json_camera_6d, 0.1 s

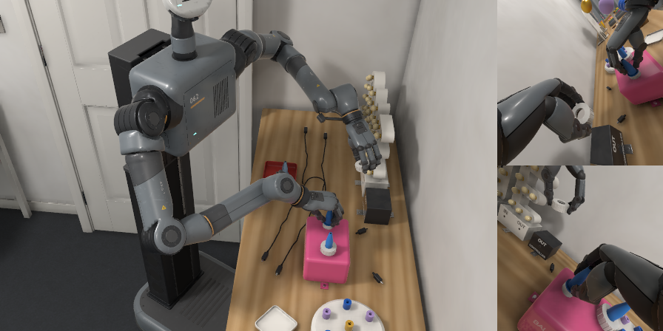R 240 155 1558, 29 69 67, 96 -25 -16, 15, tips 17 30 123, 25 64 125, 6 58 125, -13 54 121. L 358 -4 1621, 24 84 48, -28 -42 86, 36, tips 17 -21 124, 26 -74 125, 6 -72 123, -14 -68 121. Base. Camera 1284, 0 -75 -66
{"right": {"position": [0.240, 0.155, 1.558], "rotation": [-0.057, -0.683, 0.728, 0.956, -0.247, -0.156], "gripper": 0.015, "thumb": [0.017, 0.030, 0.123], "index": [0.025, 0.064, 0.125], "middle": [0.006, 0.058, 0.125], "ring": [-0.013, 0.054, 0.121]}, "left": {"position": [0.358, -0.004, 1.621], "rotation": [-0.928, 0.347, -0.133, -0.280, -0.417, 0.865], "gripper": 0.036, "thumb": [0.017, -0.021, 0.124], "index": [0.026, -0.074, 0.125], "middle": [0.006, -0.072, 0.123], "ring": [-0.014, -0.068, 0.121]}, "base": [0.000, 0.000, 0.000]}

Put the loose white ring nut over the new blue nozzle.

{"right": {"position": [0.241, 0.156, 1.558], "rotation": [-0.056, -0.682, 0.729, 0.956, -0.247, -0.158], "gripper": 0.019, "thumb": [0.017, 0.027, 0.123], "index": [0.025, 0.066, 0.125], "middle": [0.006, 0.061, 0.125], "ring": [-0.013, 0.056, 0.121]}, "left": {"position": [0.358, -0.004, 1.621], "rotation": [-0.928, 0.347, -0.133, -0.280, -0.417, 0.864], "gripper": 0.021, "thumb": [0.020, -0.044, 0.118], "index": [0.025, -0.059, 0.121], "middle": [0.006, -0.066, 0.122], "ring": [-0.015, -0.068, 0.121]}, "base": [0.000, 0.000, 0.000]}
